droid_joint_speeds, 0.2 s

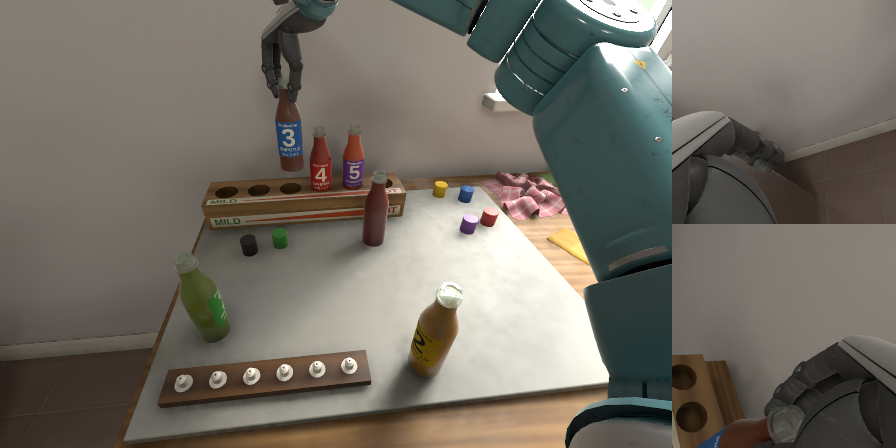R joints -47 140 82 64 93 -71 19, 686 -295 305, 4 1 -100, 99 12 4, 18, tips 16 30 124, 23 64 125, 6 63 126. L joints 124 84 -57 118 96 -105 34, 403 398 323, 0 0 -100, -100 0 0, 96, tips 15 12 123, 21 -106 124, 4 -106 125. Torso joints 184. Base. Head -36 39. Camera 194 -50 447, 63 -45 -63, -58 -81 0

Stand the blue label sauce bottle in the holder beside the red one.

[-0.39, 0.31, -0.03, -0.72, 0.13, 0.33, -0.52, 0.96, 0.000, 0.000, 0.000, 0.000, 0.000, 0.000, 0.001, -0.003, -0.008, 0.00, 0.00, 0.00, 0.00, 0.00, 0.00, 0.00, 0.00, 0.000, 0.000, 0.000, 0.000, 0.000, 0.000, 0.000, 0.000, 0.000, 0.000, 0.000, 0.000, 0.00, 0.00, 0.00]
